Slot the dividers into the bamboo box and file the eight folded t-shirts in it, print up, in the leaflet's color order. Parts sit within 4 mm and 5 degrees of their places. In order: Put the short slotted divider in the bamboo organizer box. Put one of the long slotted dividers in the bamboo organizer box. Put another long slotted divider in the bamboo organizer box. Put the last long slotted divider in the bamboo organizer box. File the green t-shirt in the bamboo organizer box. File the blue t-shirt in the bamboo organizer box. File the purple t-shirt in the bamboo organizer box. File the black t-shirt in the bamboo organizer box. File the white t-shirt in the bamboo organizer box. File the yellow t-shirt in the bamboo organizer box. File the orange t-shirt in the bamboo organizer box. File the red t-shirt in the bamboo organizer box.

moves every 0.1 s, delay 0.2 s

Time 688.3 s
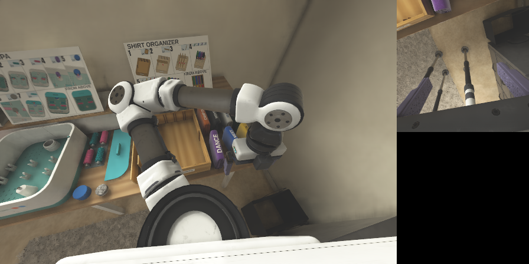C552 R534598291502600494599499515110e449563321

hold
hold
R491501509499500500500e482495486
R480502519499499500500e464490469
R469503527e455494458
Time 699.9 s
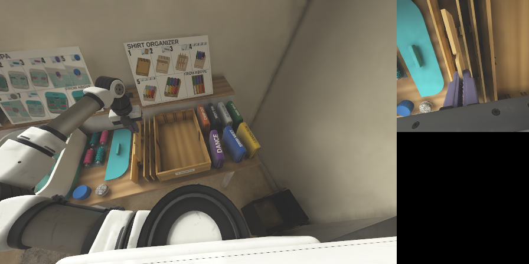C552 R429621346499600500595501530004e411565258

R532502505501462501500
R531501505501460501500
R531501505501458502500e505493518
R532501504501458502500
R532501504501459501500
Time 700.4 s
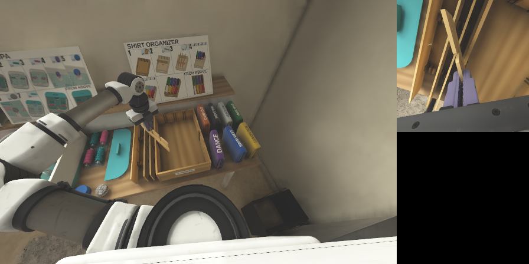C552 R445621349497600500561502580004e413560265

R532501504501462501500
R531501504501466501500
R529501504501472501500
R525501504501479501500
R515500502501488500500
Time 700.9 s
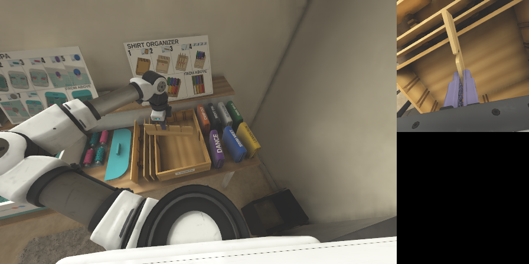C552 R461621351494600499495501600004e417556276

R506500501
hold
hold
R500507500
R501515500499500501500
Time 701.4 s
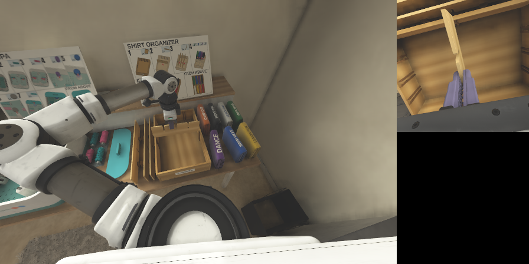C552 R468622352494600499475500597004e420554281

R502517500
R502514501500500500500
R503507501
R503503501
R502502500501500498500
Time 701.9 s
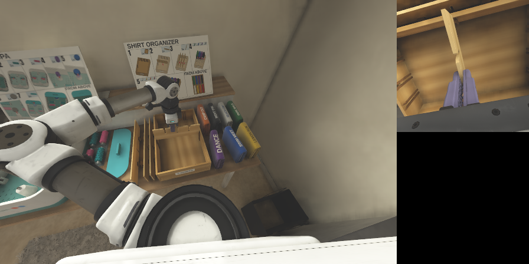C552 R469628352493600498475500597004e420557282

R500505499501500496500
R499507499501500495500
R499510500501500496500
R498515500501500497500
R498519499
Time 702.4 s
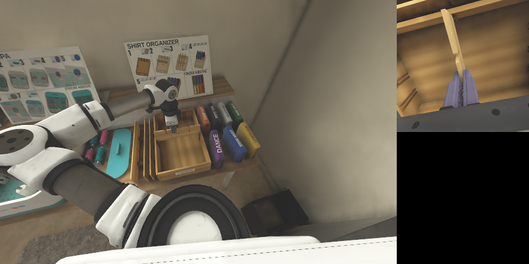C552 R469631352498600500475500597004e418561280

R499523499500500500500
R500524500
R500522500
R500517500
R500512500
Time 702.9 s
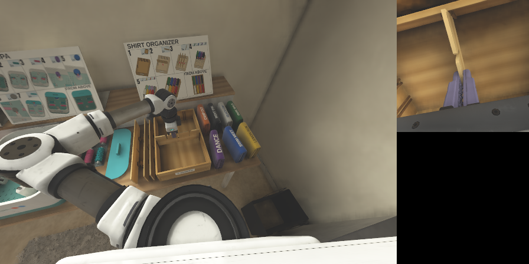C552 R469640352500600500475500597004e417565281

R500508500
R499505500
hold
hold
R499504500500500500512
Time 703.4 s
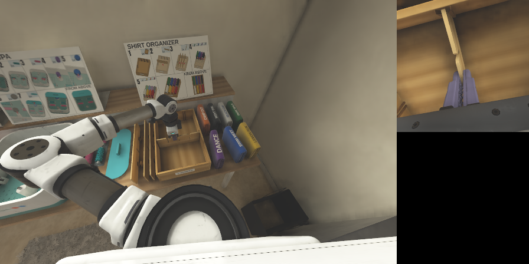C552 R469645353500600500475500597004e417568282

hold
hold
hold
R500500500
hold
hold
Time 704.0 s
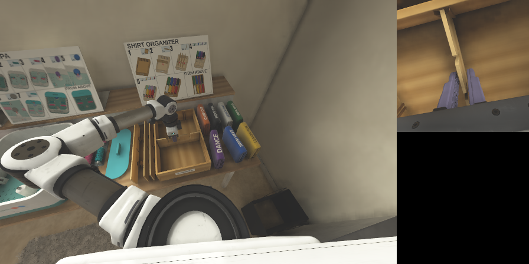C552 R468646352500600500475500597016e417568281

hold
R500488500
R500475500
R497467500
R493468500500502500500
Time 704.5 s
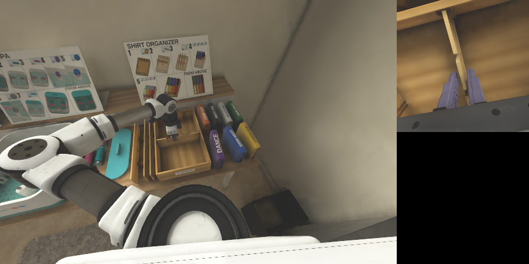C552 R468643352500600500475500597016e417567281

R487478499499510500500
R483488499499518500500
R480496499500525500500
R479499499500530500500
R478500498500534500500
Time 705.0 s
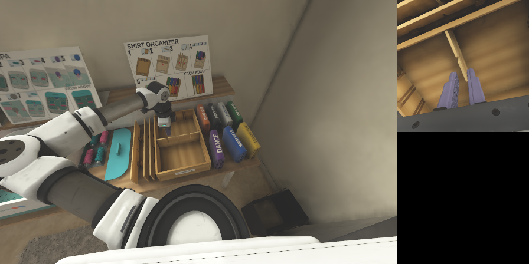C552 R463631352500600500492500600016e416561277

R478499499500536500500
R478499499500538500500
R479499499500539500500
R479499498500538500500
R478499498500537501500
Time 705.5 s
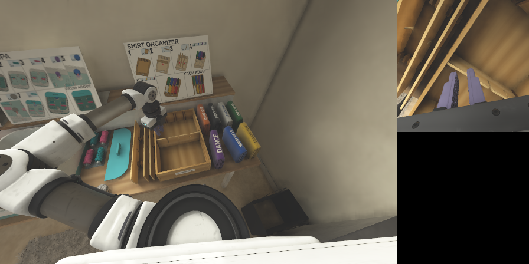C552 R452631351500600500553500585016e414564270

R479500499500534501500
R479500499500531500500
R480499499500526500500
R482499499500521500500
R488500499500512500500
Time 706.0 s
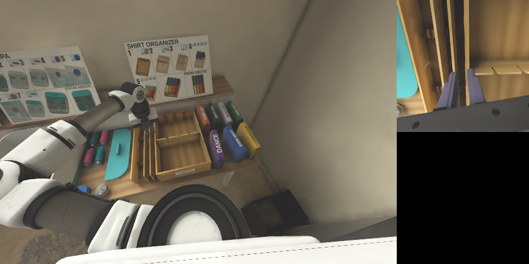C552 R440630350500600500592500539016e413566265

hold
R500500500
hold
hold
hold
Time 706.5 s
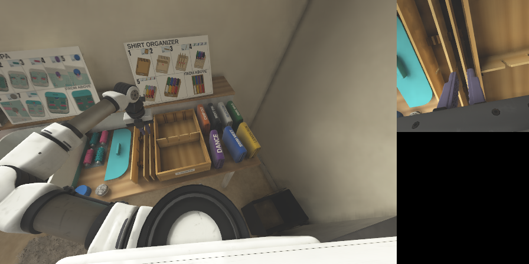C552 R436630350500600500597500525016e412567263

R500511500
R500523500
R500530500
R500528500
R500525500
R500521500e500513502
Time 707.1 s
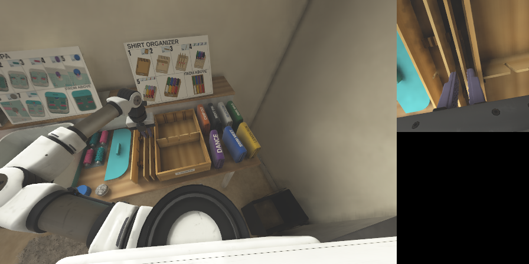C552 R436638350500600500597500525016e412570264

R500513500
hold
R500500500
hold
R500500500500500500484
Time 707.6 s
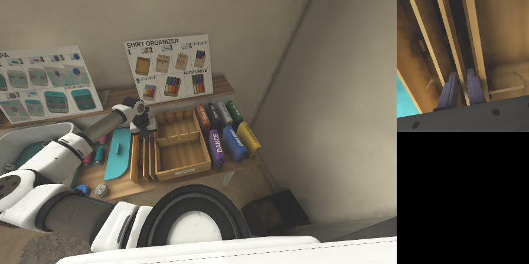C552 R436646350500600500597500525016e412575264

R500500500
hold
hold
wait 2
R500488500
R500474500
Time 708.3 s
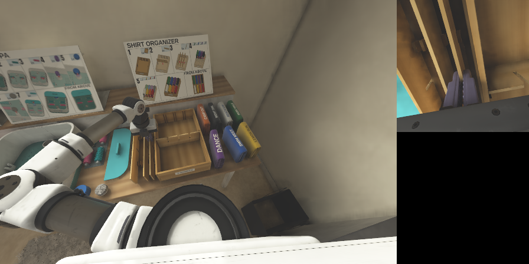C552 R437646350500600500597500525004e412575264

R499461500
R500455500
R504453501
R511457503
R527472507
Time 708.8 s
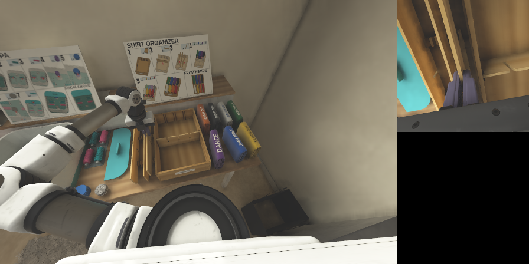C552 R437629350500600501597500525004e412565263

R542489511501500500500
R551499513
R552501513501500501500
R552502512501500500500
R551502513502500500500
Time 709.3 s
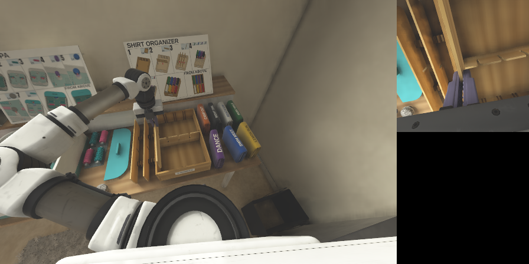C552 R452620354500600501597500525004e415560271

R551501513
R549501512501500500500
R541501510
R529501507501500500500
R515500504
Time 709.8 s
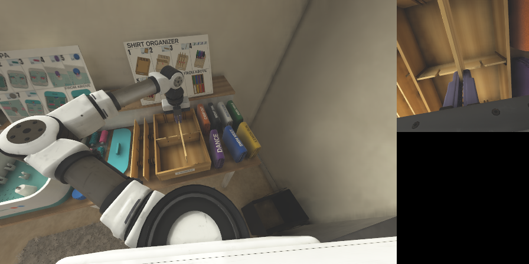C552 R479621361499600503597500525004e422559289

R505500501
hold
R500500500
R500501500
R500507500
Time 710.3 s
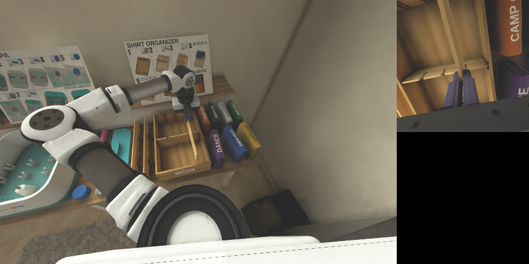C552 R487621363499600504597500525004e426559295

R501514500
R501515499
R501513498
R500508497
R501503496
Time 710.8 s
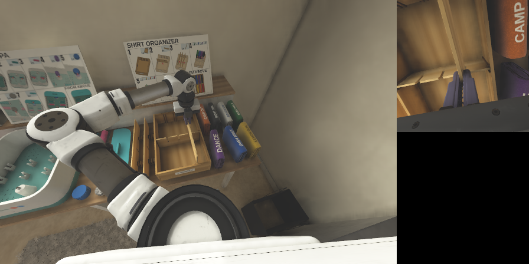C552 R487626363499600504597500525004e426561296

R500502497499500500500
R500504499497500499500
R500508500496500499500
R501510500
R500515500498500500500
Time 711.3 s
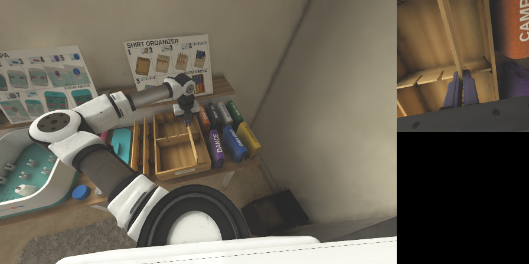C552 R487629362499600502597500525004e426563296

R500519501
R500524501
R500525500500500500500
R500521500
R500516500
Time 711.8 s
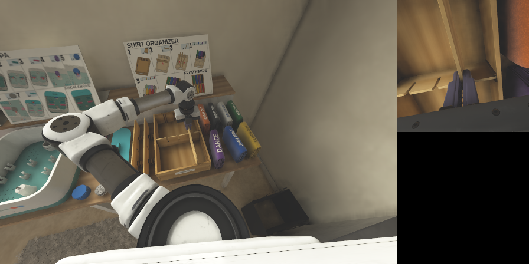C552 R487638363500600500597500525004e426567298

R500512500
R500508500
R500504500
hold
hold
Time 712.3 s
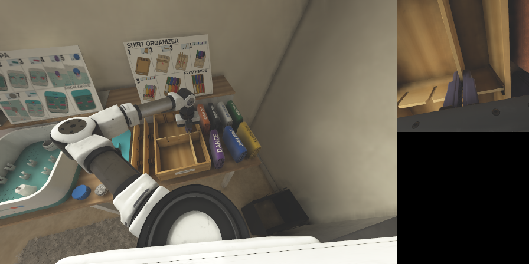C552 R487645363500600500597500525004e426571299

R500501500500500500512
R500500500
hold
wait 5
R500486500e499498499
R498473499e498490496
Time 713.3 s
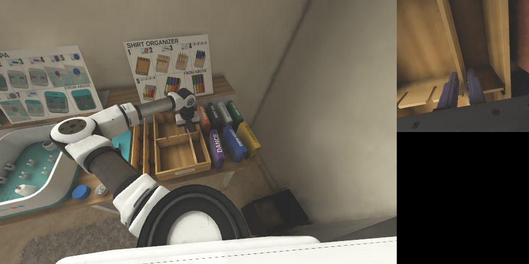C552 R487645363500600500597500525016e426571299

R489465497
R478467495
R463477492
R452491488
R446498486
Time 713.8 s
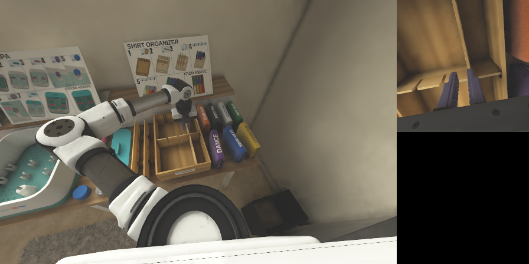C552 R482633362500600500597500525016e424566294

R445499486
R445499487
R445499487
R446499487
R447499487
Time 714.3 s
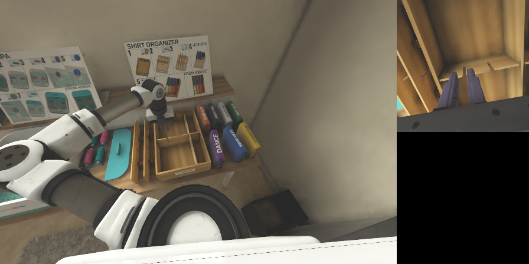C552 R453631354500600500597500525016e414565271

R456499489
R468500492
R483500496
hold
hold
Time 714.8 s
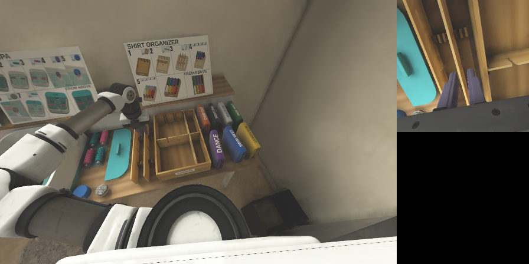C552 R431630348500600500597500525016e412566260

hold
hold
R500511500
R500523500
R500530501
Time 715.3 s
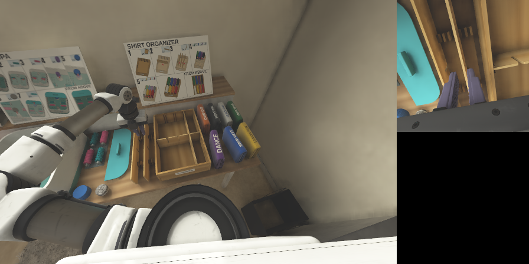C552 R430630348500600500597500525016e412566260

R500529500
R500525500
R500521500
R500513500
R500505500
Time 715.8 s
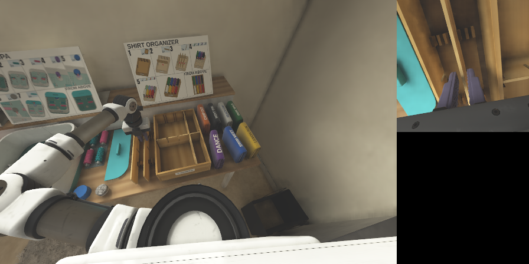C552 R430643348500600500597500525016e411572261

hold
hold
R500500500500500500484
hold
hold
hold
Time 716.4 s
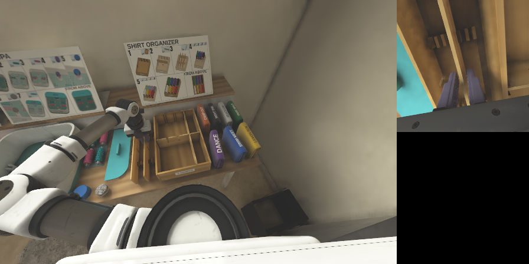C552 R430647348500600500597500525016e411574261

hold
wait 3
R500487500
R500472500
R500459500
R501454500
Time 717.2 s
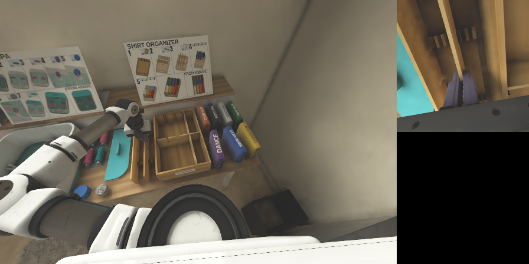C552 R430643348500600500597500525004e411571261

R506453502
R515459504500500500500
R531475508501500500500
R545492511
R553501513501500500500
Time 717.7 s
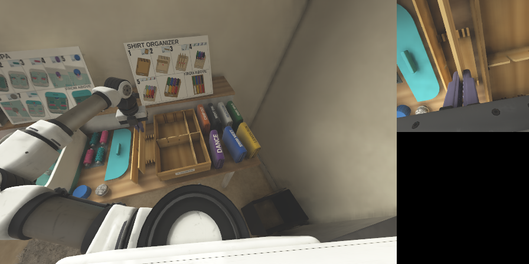C552 R433623349500600501597500525004e413562261

R554502514501500500500
R553502513502500500500
R551502513
R543502511501500500500
R531501508501500500500
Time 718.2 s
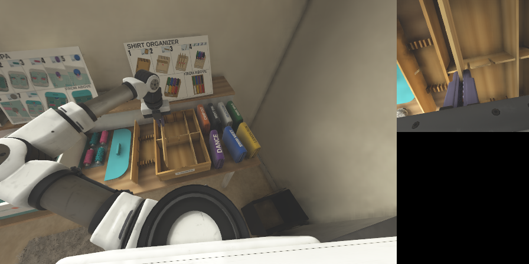C552 R459622356499600503597500525004e416559275

R516500504
R506499501
hold
hold
R500507500
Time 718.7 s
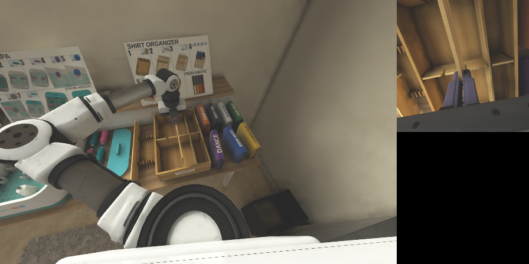C552 R472622359499600504597500526004e420558284

R500515499
R500517499
R500513499
R501507498
R501503496
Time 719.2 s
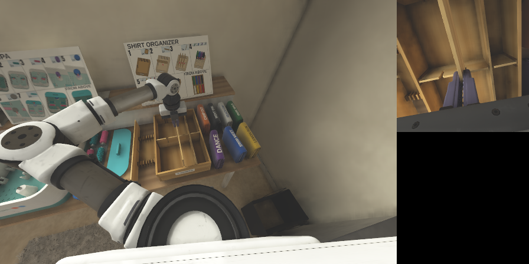C552 R472627359499600504597500525004e420561285

R500503497499500500500
R500505499498500499500
R501508500497501499500
R500510500497500500500
R500514500498500500500
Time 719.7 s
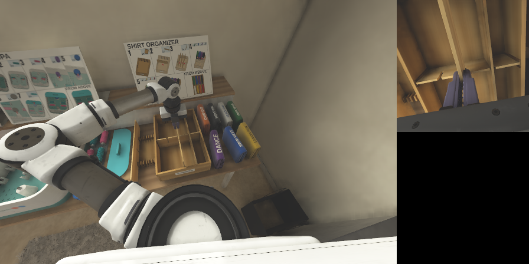C552 R473630358499600503597500525004e420562285

R500519501
R500524501
R500525500
R500521500
R500516500e500512502
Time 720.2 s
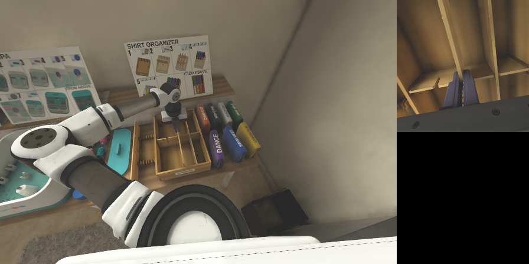C552 R473638359500600500597500525004e420566287

R500511500
R500508500
R500504500
hold
hold
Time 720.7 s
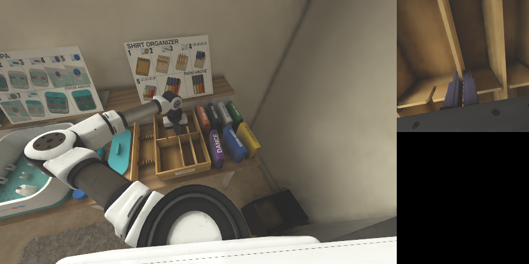C552 R473646359500600500597500525004e420571288

R500502500500500500512
R500501500
hold
hold
hold
hold
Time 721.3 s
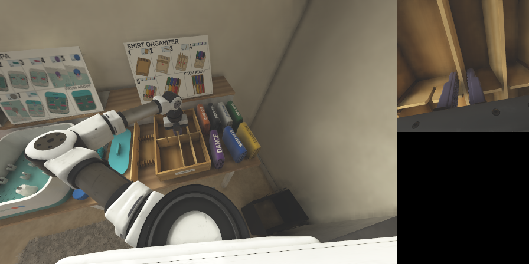C552 R473646359500600500597500525016e420571288

hold
R500486500
R498473499
R490464498
R479466495
R464477492
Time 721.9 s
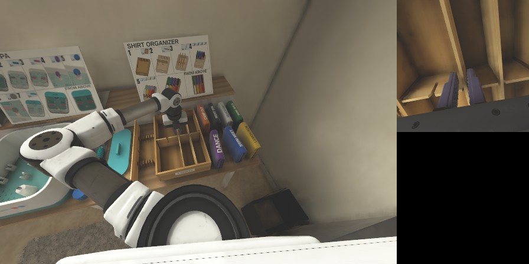C552 R472641359500600500597500525016e420568287

R453491489
R447498487
R446499487
R446499487
R446499487
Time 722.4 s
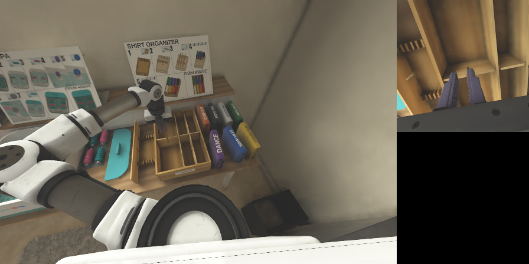C552 R453631354500600500597500525016e415564273

R446499487
R448499487
R457499489
R468499492
R483500496
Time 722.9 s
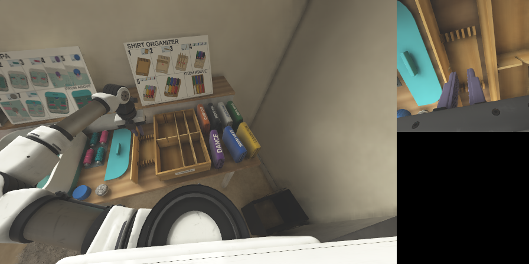C552 R426630347500600500597500525016e412565258

hold
hold
hold
hold
R500511501
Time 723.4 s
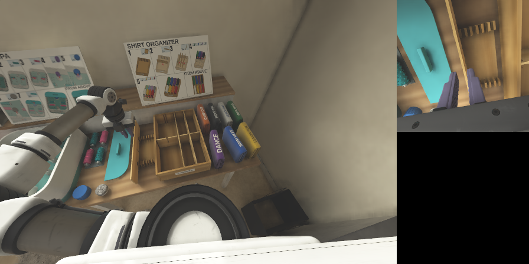C552 R417630345500600500597500525016e411565255

R500523501
R500529501
R500528501
R500526500
R500522500
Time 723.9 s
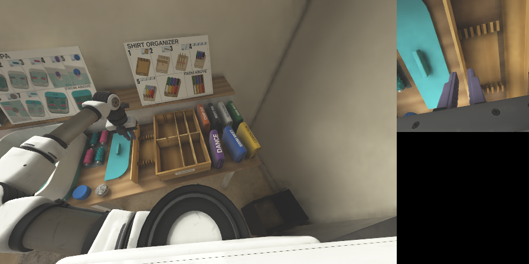C552 R417639345500600500597500525016e411570256

R500513500
hold
hold
hold
R500500500500500500484
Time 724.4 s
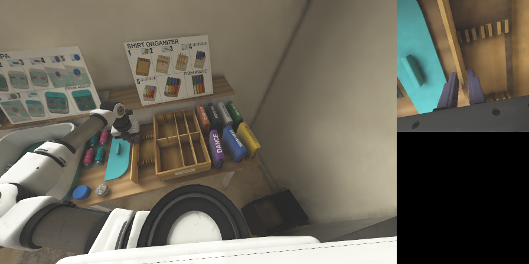C552 R417646345500600500597500525016e411573257

hold
hold
hold
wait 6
R500487500
R500473500
